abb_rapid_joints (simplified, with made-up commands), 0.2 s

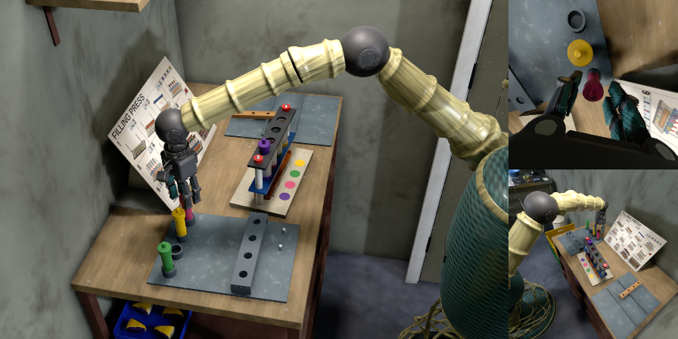R joints 134 -6 20 68 -11 -67 -37, 885 13 113, -1 0 -100, 86 -50 -1, 48. Torso joints 476. Camera 405 997 1140, 21 -72 -66, -97 -25 -3
MoveAbsJ [134.2,-6.0,19.9,68.2,-10.9,-67.5,-37.3], v10, fine, tool0;
g_MoveTo 47.6;
Set_torso [475.7];

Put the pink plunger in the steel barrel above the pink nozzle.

MoveAbsJ [134.0,-6.0,19.8,68.5,-11.0,-67.0,-37.2], v30, fine, tool0;
